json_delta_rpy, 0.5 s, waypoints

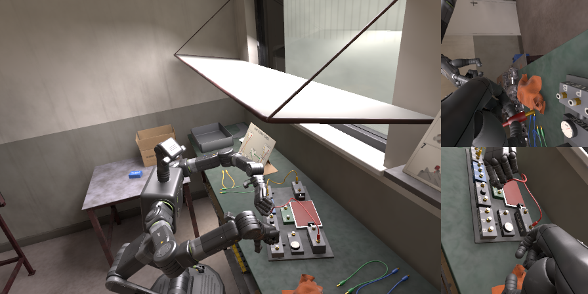R 516 -428 225, -2 2 -100, 63 77 0, 14, tips 17 26 106, 17 67 107, 7 44 74, -10 40 66, -21 39 60. L 580 -207 195, 62 -40 -68, 54 84 0, 1, tips 18 -34 106, 19 -56 107, 7 -45 62, -10 -43 55, -22 -42 50. Base. Camera 471 -1207 1025, -7 90 -42, 99 2 -13

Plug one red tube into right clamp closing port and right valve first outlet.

{"right": {"position": {"x": 0.4, "y": 0.2, "z": -0.2}, "thumb": {"thumb_x": -0.3, "thumb_y": 0.0, "thumb_z": -0.5}, "index": {"index_x": -0.6, "index_y": -0.2, "index_z": -0.1}, "middle": {"middle_x": 0.0, "middle_y": 0.1, "middle_z": 0.2}, "ring": {"ring_x": 0.3, "ring_y": 0.0, "ring_z": -0.6}, "little": {"little_x": -0.6, "little_y": 0.1, "little_z": -0.5}}, "left": {"position": {"x": 23.8, "y": 4.0, "z": -67.0}, "rotation": {"roll": 0.1, "pitch": 0.2, "yaw": 1.6}, "thumb": {"thumb_x": 0.8, "thumb_y": -9.0, "thumb_z": -4.8}, "index": {"index_x": 1.6, "index_y": 9.0, "index_z": -5.7}, "middle": {"middle_x": 0.0, "middle_y": -0.6, "middle_z": -0.7}, "ring": {"ring_x": -0.1, "ring_y": -0.2, "ring_z": -0.2}, "little": {"little_x": 0.5, "little_y": 0.9, "little_z": 0.7}}}
